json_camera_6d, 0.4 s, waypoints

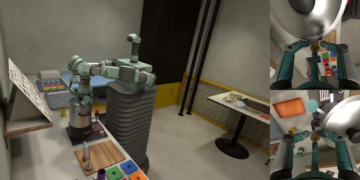R -435 25 1242, -12 93 35, -15 33 -93, 34, tips 0 -25 147, 22 13 147, -22 12 146. L -329 97 1088, -11 93 35, 61 -21 77, 34, tips 0 25 146, 21 -12 146, -22 -13 147. Base. Camera 1573, 12 -93 -35
{"right": {"position": [-0.435, 0.025, 1.242], "rotation": [0.982, 0.162, -0.101, -0.150, 0.333, -0.931], "gripper": 0.034, "thumb": [0.000, -0.025, 0.147], "index": [0.022, 0.013, 0.147], "middle": [-0.022, 0.012, 0.146]}, "left": {"position": [-0.329, 0.097, 1.088], "rotation": [-0.787, -0.299, 0.540, 0.607, -0.213, 0.766], "gripper": 0.034, "thumb": [0.000, 0.025, 0.146], "index": [0.021, -0.012, 0.146], "middle": [-0.022, -0.013, 0.147]}, "base": [0.000, 0.000, 0.000]}

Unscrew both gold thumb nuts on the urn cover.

{"right": {"position": [-0.435, 0.024, 1.242], "rotation": [0.935, 0.222, -0.277, -0.335, 0.296, -0.894], "gripper": 0.034, "thumb": [0.000, -0.025, 0.147], "index": [0.022, 0.013, 0.147], "middle": [-0.022, 0.012, 0.146]}, "left": {"position": [-0.329, 0.096, 1.088], "rotation": [-0.656, -0.334, 0.676, 0.746, -0.152, 0.649], "gripper": 0.034, "thumb": [0.000, 0.025, 0.146], "index": [0.021, -0.012, 0.146], "middle": [-0.021, -0.013, 0.147]}, "base": [0.000, 0.000, 0.000]}
